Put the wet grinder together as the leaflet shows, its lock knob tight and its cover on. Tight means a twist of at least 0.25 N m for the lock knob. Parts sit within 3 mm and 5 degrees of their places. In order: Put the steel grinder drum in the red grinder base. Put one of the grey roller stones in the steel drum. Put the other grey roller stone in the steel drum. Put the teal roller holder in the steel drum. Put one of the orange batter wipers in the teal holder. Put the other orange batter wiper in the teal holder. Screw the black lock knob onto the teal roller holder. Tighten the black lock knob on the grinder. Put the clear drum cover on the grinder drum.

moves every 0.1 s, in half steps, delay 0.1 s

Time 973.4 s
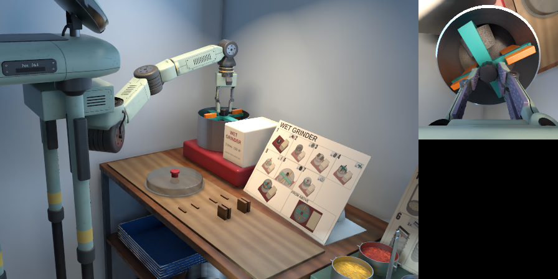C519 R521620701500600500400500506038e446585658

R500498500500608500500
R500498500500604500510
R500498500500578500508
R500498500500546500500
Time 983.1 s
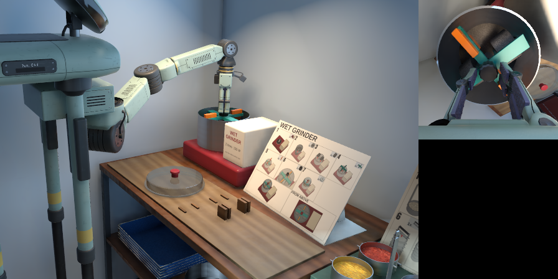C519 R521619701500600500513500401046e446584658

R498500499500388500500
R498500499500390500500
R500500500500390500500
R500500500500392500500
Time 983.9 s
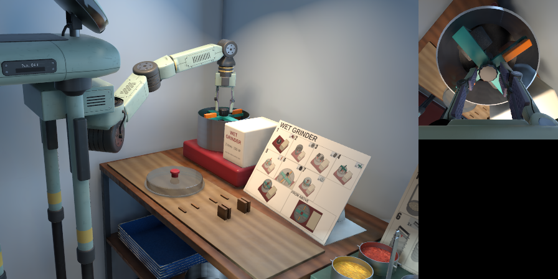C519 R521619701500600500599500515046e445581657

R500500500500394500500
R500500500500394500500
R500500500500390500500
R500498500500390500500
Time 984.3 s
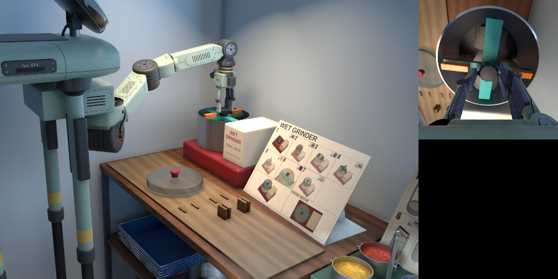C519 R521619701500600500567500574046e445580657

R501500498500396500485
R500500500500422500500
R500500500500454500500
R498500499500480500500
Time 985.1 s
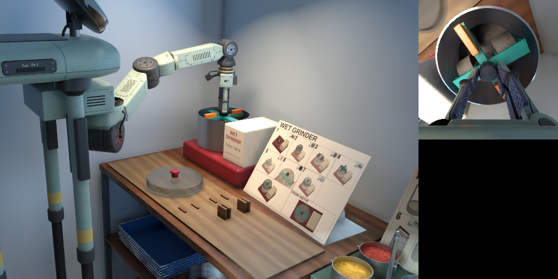C519 R521619701500600501495499600038e445578656

R500500500500610500500
R499500497500610500500
R501500498500612500500
R501500498500610500500
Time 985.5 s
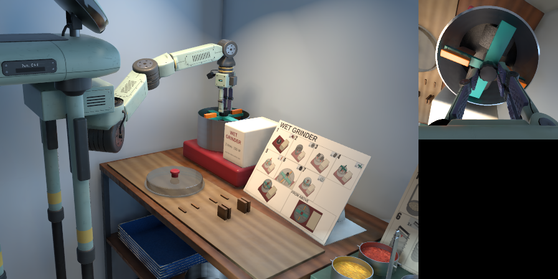C519 R521619701500600501560499580038e445579657

R501498498500608500500
R499498497500610500500
R499498497500610500500
R499498497500610500500
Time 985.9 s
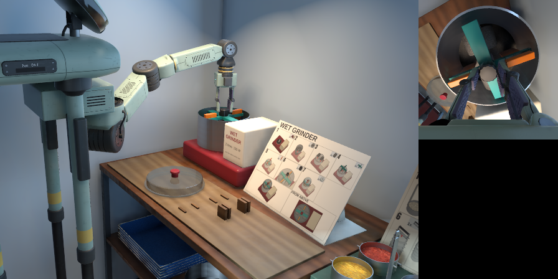C519 R521619701501600500600499504038e445581658

R499498497500610500500
R499498497500610500500
R499498497500608500500
R499498497500610500500
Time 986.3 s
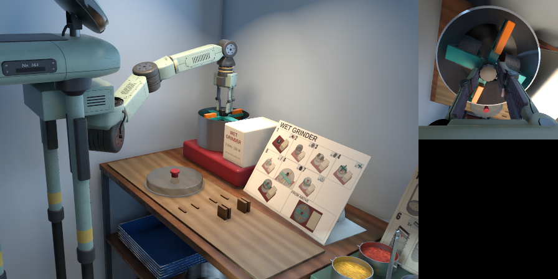C519 R521619701501600500573499431038e445583658

R499498497500610500500
R499498497500612500500
R499498497500612500500
R499498497502608501500
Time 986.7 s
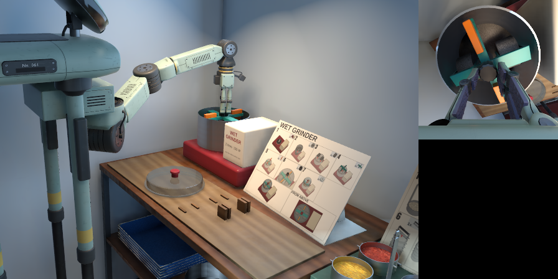C519 R521619701500600499512499401038e446584658

R499498497502612501500
R499498497500610500500
R499498497500610500500
R499498497500606500500
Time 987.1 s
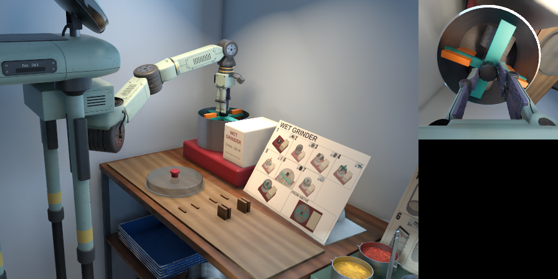C519 R521620701500600500439499421038e446584658

R499498497500578500500
R499498497500550500500
R499498497500536500500
R499498497500532500500
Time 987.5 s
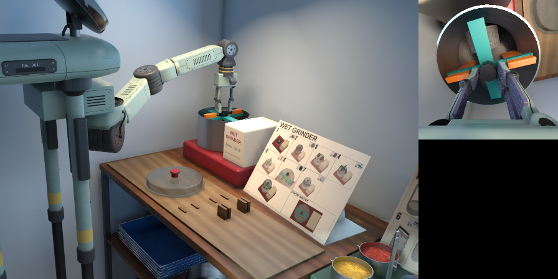C519 R521620701499600500404499471038e446585658

R499498497500532500500
R499498497500532500500
R499498497500532500500
R499498497500532500500
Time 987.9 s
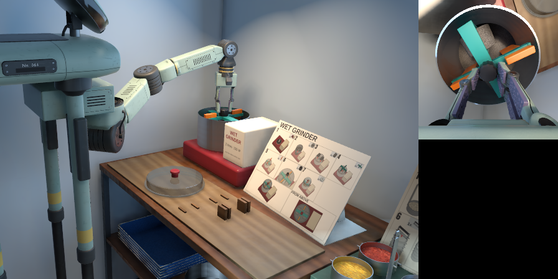C519 R521620701499600500401499490038e446585659

R498498499500526500500
R498498499500518500500
R500500500500494500500
hold
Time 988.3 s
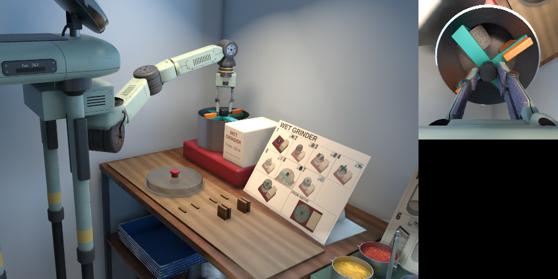C519 R521620701500600500400500506038e446585659

R500500500500494500500
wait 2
R500496500500502500500
R500494500500508500500
R500494500500512500500
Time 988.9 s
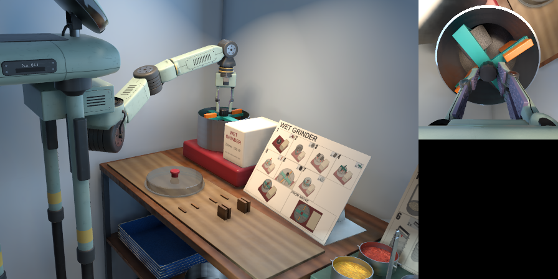C519 R521620701500600500400500503038e446585659

R500494500500514500500
R500494500500512500500
hold
hold
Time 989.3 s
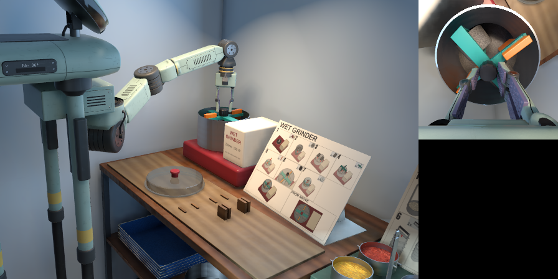C519 R521620701499600500400499509038e447585658

R498498499500500500500
hold
hold
hold
R500500500
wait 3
R500500500500500500510
hold
hold
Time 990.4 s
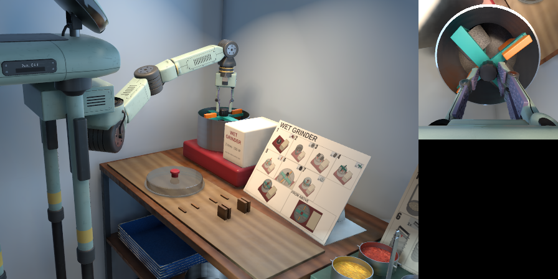C519 R521620701499600500400499509038e447585658

hold
hold
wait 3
R498494499500502500500
R498490499
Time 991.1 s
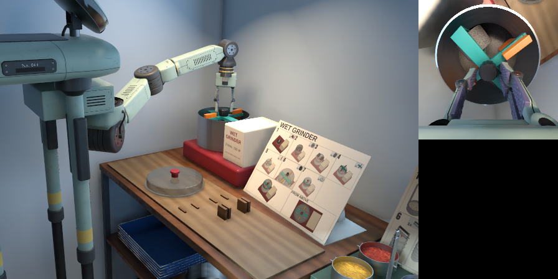C519 R521620701499600500400499509048e447585658

R500492500501502498500
hold
hold
R500478500
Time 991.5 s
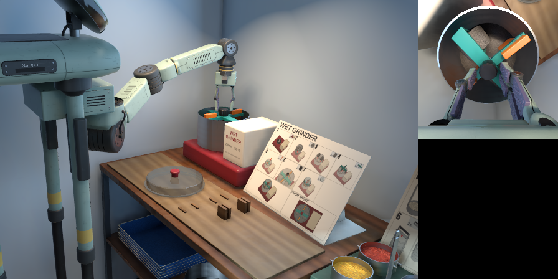C519 R521618701500600501401500511048e446585658

R498458496500500500506
R494452490
R487464483
R473482463
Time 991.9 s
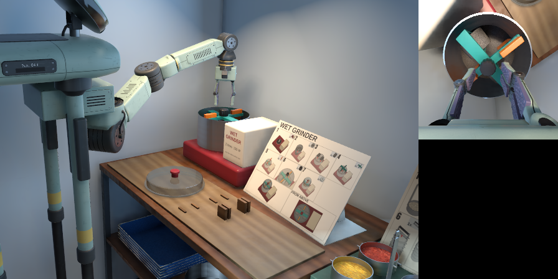C519 R520611700500600501401500511054e447581657

R459500440
R447514424
R441520416497500501500
R441522416e409490504
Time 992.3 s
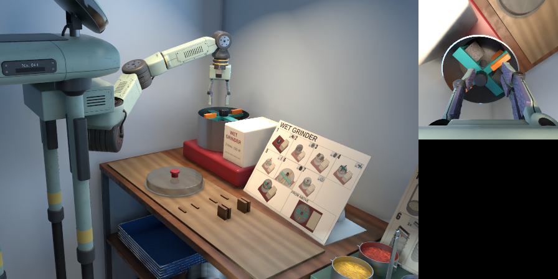C519 R512611687500600502401500511054e429581661

R442524414e413484497
R443522417e423494496
R447524422e436506499
R453534430e443512498
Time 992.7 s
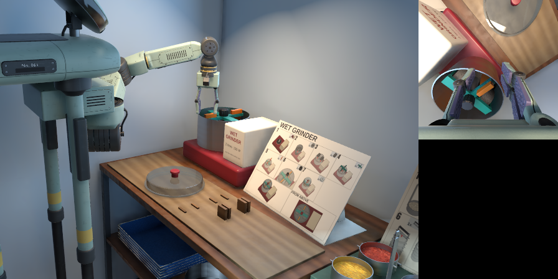C519 R500616670500600502401500511054e412580660

R457544435
R458558438
R456568437
R456572437
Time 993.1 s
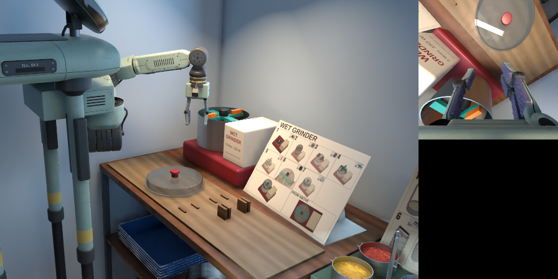C519 R491626656500600501401500511054e401584659

R456572437
R456572437
R456572437
R460568439
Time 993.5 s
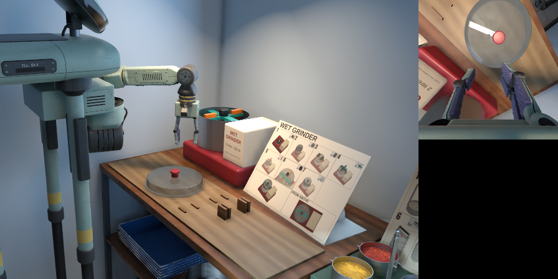C519 R482641642500600501401500511054e393591659

R462564442
R468550455
R479534469
R489516484
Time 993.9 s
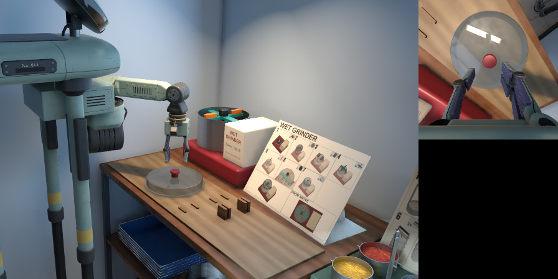C519 R475653632500600501401500511054e388595658

R497506493
hold
hold
hold
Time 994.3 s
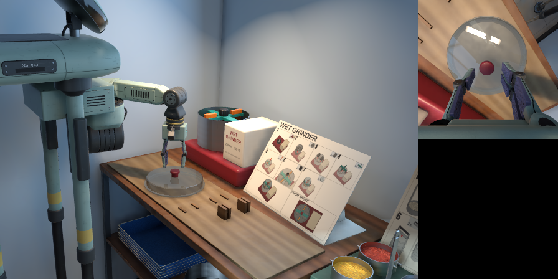C519 R474655630500600500401500511054e388596658

hold
hold
R499504502
hold
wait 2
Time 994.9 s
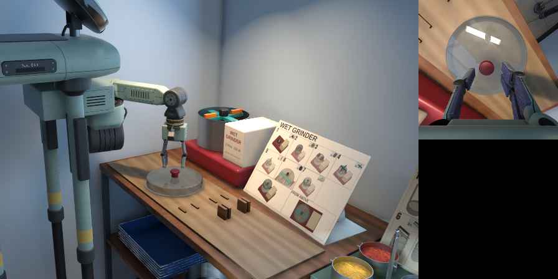C519 R474655630500600500401500511054e388596658

R502518501
R503534502
R502540501
R502532501
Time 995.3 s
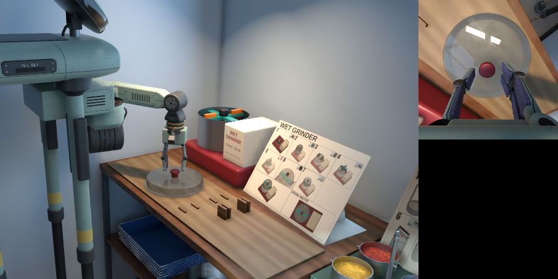C519 R474660631500600500401500511054e388598659

R500518500
hold
R500500500
R500500500500500500460
R500500500500500500460
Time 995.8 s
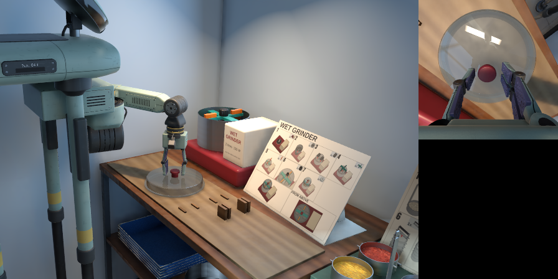C519 R474663631500600500401500511054e388599659

R500500500500500500460
R500500500500500500460
R500500500500500500460
R500500500500500500465
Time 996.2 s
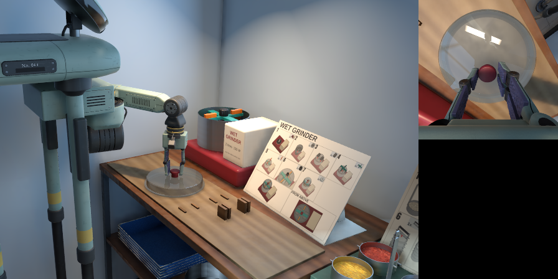C519 R474663631500600500401500511035e388600659

hold
hold
hold
hold
R500476500
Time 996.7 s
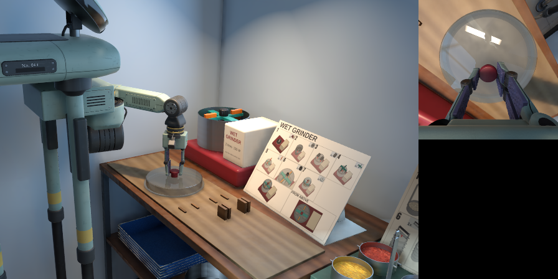C519 R474663631500600500401500511034e388600659

R503450502
R509424512
R516410524
R523402535
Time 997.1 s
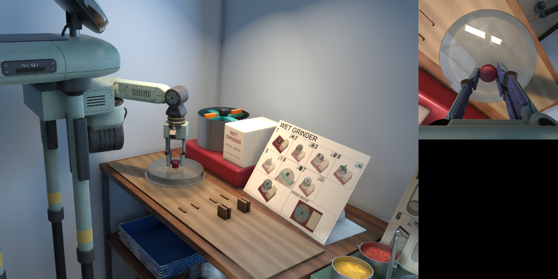C519 R476649633500600500401500511035e389593658

R527398540
R529400541
R528400542
R528400542
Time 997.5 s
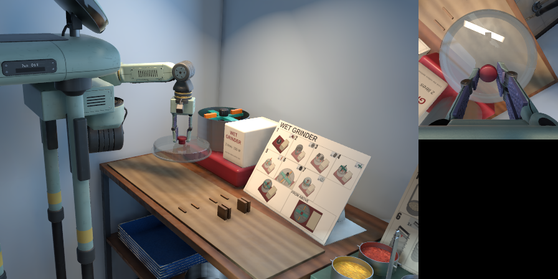C519 R481630641500600500401500511035e393586658

R528402542
R529410541e535456493
R530420544e537460492
R528446542e534474497
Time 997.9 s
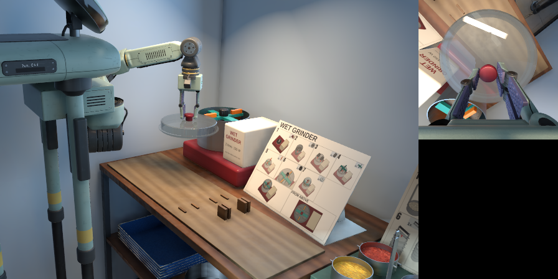C519 R487611650500600500401500511034e400578657

R530470544e532488501
R539484556e539494505
R547486570e552496506
R555490580e561498506
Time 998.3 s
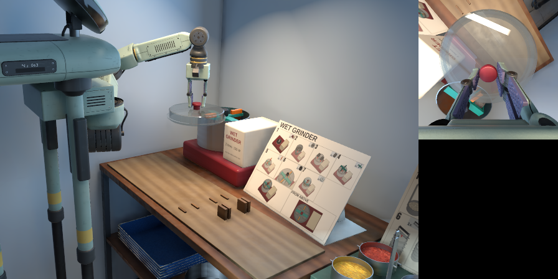C519 R494604660500600499401500511034e408574657

R562492591
R563494594
R564498596
R563500594
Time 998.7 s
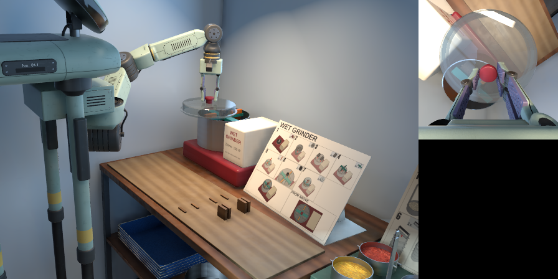C519 R506603679499600499401499511035e423574658

R565502595
R559506584
R548514568
R529524545
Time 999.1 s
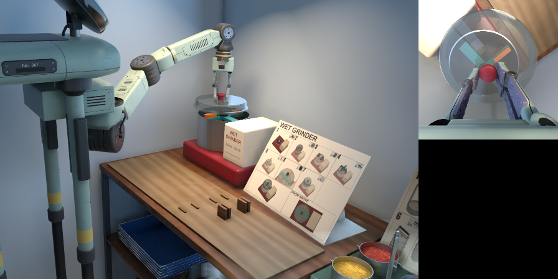C519 R520604699500600499401500511035e449576654

R513530522
R503520507
R500508500
hold
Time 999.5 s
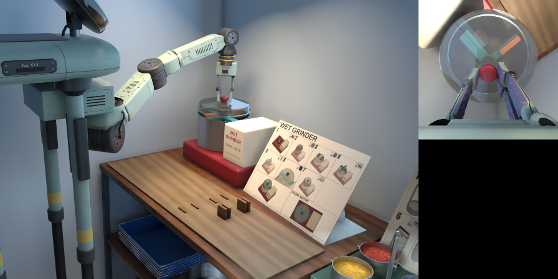C519 R521608701500600500401500511035e451578654

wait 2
R500500500
R500504500
R500510500
R499512502
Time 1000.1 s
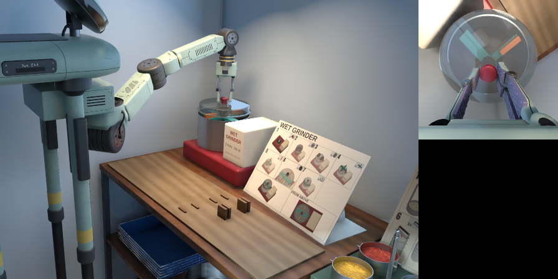C519 R521609701500600500401500511035e450579655

R499510502
R500510500
R501510498
R500510500
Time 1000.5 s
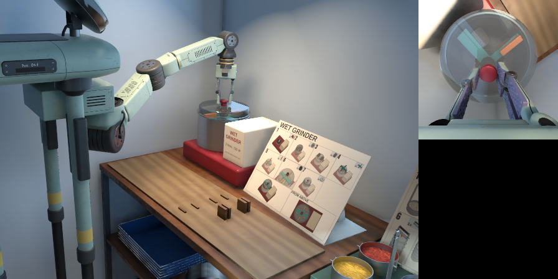C519 R521612701500600500401500511035e449580656

R500510500
hold
R500496500
hold
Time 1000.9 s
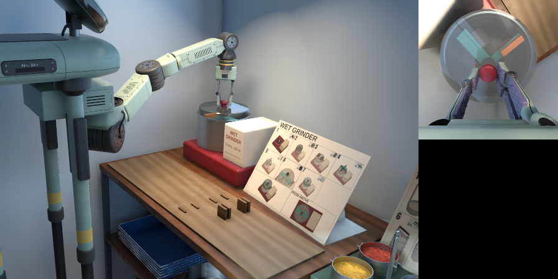C519 R521612701500600500401500511035e449580656

hold
hold
hold
hold
R500488500
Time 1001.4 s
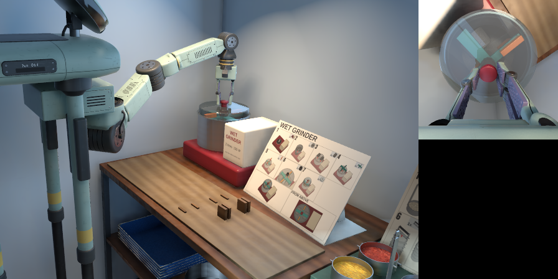C519 R521612701500600500401500511035e449580656

R498480499
R499484497
hold
R500498500
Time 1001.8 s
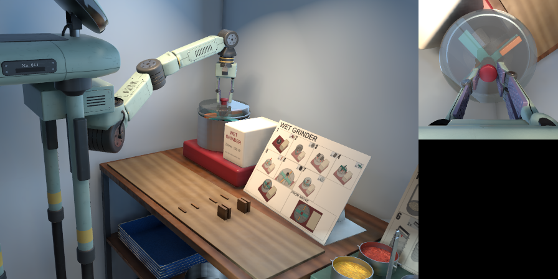C519 R521610701500600500401500511035e450579655

hold
hold
R500498500
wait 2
R500502500
R499506502
R499510502501500498500
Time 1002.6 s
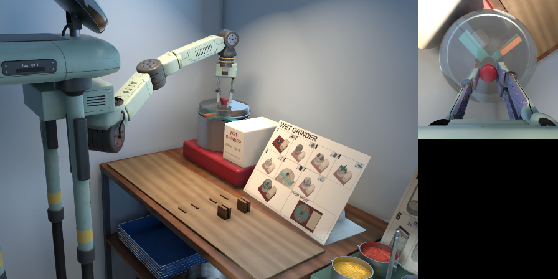C519 R521610701500600500401500511035e450579655

R500510500
R500510500
R500510500
hold
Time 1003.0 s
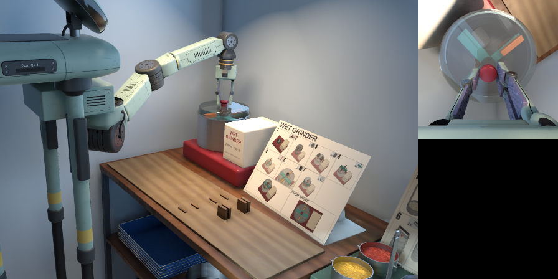C519 R521612701501600501401501511035e448580656

hold
R500500500
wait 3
R500500500500500500515
hold
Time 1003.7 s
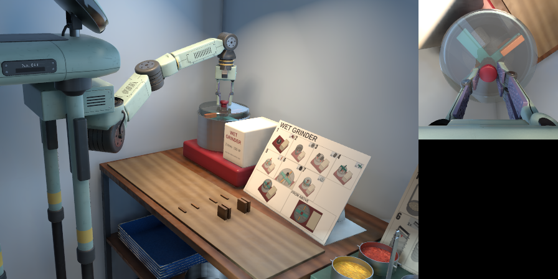C519 R521612701500600501401500511035e448580656

hold
hold
hold
hold
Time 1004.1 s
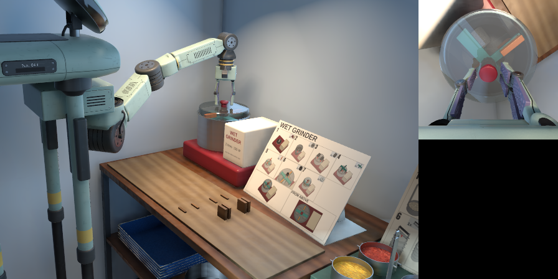C519 R521612701500600501401500511050e448580656

hold
hold
R500494500
R500490500
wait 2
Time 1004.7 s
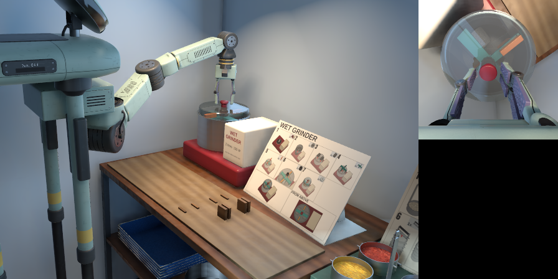C519 R521611701500600501401500511050e448580656

hold
R500484500
R498466499
R489456491501500498500
R474458482500500496500
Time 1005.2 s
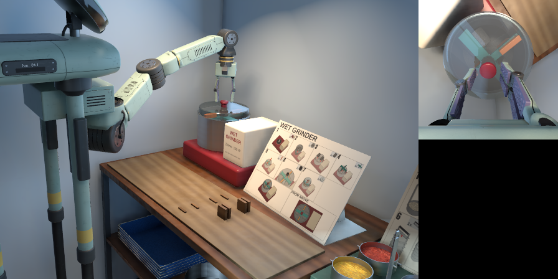C519 R521608701500600501401500511050e450578655

R451468469501500494500
R433480455503500490500
R424486448503500488500
R426486449502500489500
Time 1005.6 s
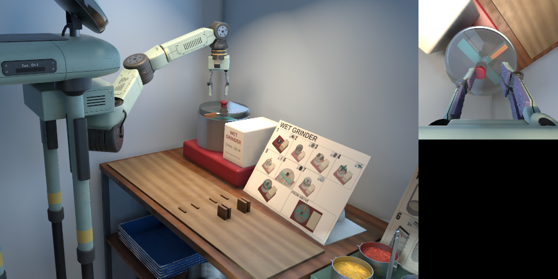C519 R512601695505600503401505511050e434575657

R440488457501500491500
R459492471
R479498485
R494500494498500499500
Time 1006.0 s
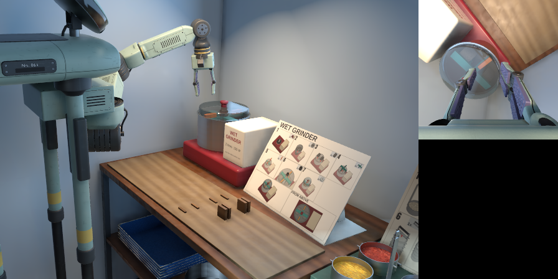C519 R499599686512599505401511511050e413575658

hold
hold
hold
hold
R500502500
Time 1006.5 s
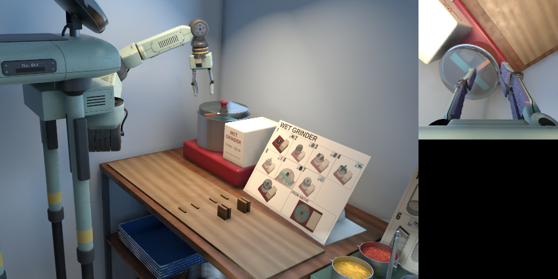C519 R499599686512599505401511511050e413575658

R500504500
hold
R499502502
hold
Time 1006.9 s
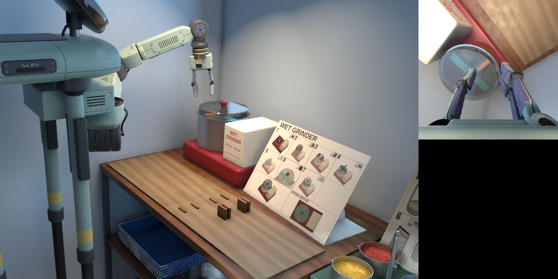C519 R499599686512599505401511511050e413575658

hold
hold
hold
hold
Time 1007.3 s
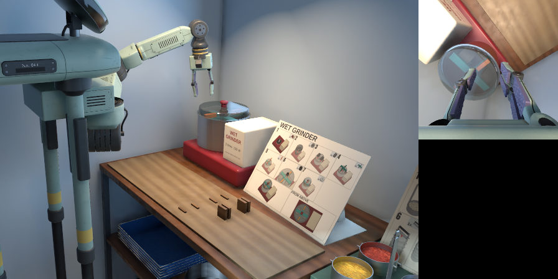C519 R499599686512599505401511511050e413575658

hold
hold
hold
hold
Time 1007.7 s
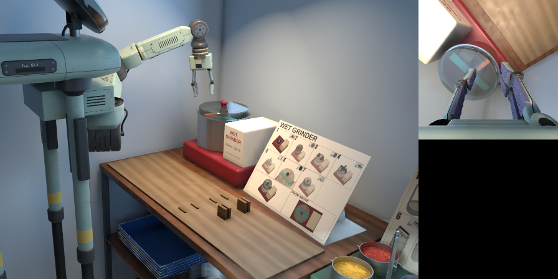C519 R499599686512599505401511511050e413575658

done
